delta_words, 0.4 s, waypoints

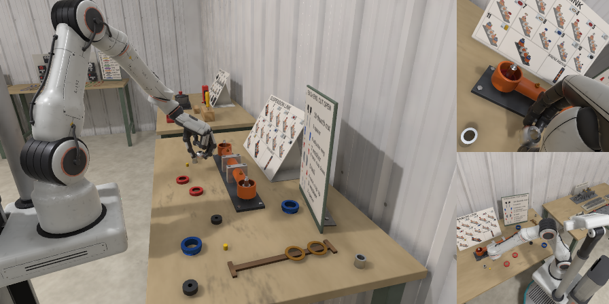R -137 470 1133, 0 100 -1, 100 1 4, 31, tips 22 40 176, 34 93 178, 8 92 178, -14 59 80, -31 60 73. Base. Camera 549, -1 38 93, 100 3 0

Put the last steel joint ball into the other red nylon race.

R right 73 up 48 away 72 tipaway 0 close 15t500516495i499492498m500492497r500502499l500500500 B500500500
